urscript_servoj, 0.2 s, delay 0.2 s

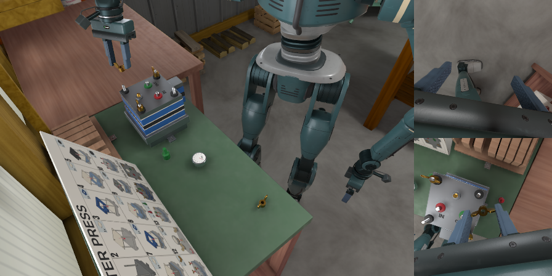R joints 65 96 -61 117 -89 81 17, 371 -443 1087, 21 2 -98, 9 -100 0, 43. L joints 6 35 -93 50 -162 15 -25, 97 327 495, -1 -1 -100, 99 -17 -1, 110. Torso joints 487. Camera 853 134 1533, -55 -35 -75, -46 88 -7
servoj([1.1403, 1.6713, -1.0720, 2.0368, -1.5607, 1.4134, 0.2914]) # right
rq_move(156) # right
servoj([0.1102, 0.6058, -1.6286, 0.8750, -2.8244, 0.2704, -0.4293]) # left
rq_move(0) # left
set_torso([0.487])

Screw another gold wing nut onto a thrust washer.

servoj([1.1107, 1.5695, -1.0755, 2.0137, -1.6699, 1.4283, 0.5850]) # right
rq_move(178) # right
